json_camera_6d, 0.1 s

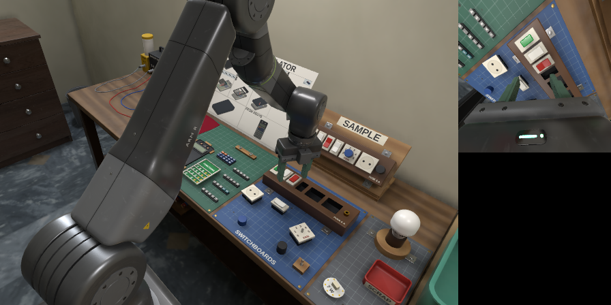R 179 63 874, -4 78 63, 97 -12 22, 63. Base. Camera 679, 4 -78 -63
{"arm": {"position": [0.179, 0.063, 0.874], "rotation": [-0.244, -0.615, 0.750, 0.969, -0.121, 0.216], "gripper": 0.063}, "base": [0.000, 0.000, 0.000]}

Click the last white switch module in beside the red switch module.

{"arm": {"position": [0.167, 0.082, 0.864], "rotation": [0.137, -0.615, 0.776, 0.990, 0.118, -0.081], "gripper": 0.063}, "base": [0.000, 0.000, 0.000]}
